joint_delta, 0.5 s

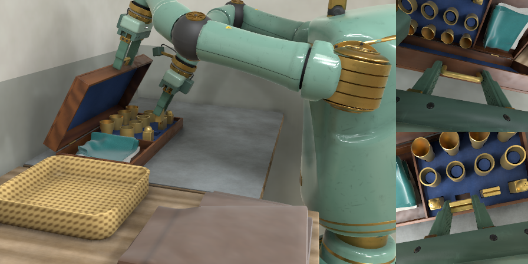R joints 120 32 -106 116 -135 92 -116, 546 -118 94, 43 -4 -90, -8 -100 0, 34. L joints 112 -9 -69 53 108 -122 -84, 636 -71 223, 35 -3 -94, 7 100 -1, 67. Torso joints 199. Base. Camera 257 1075 411, 14 -94 -29, -98 -17 5

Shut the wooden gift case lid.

R469486488476476476513494 L497503501503497504500494 B500500500
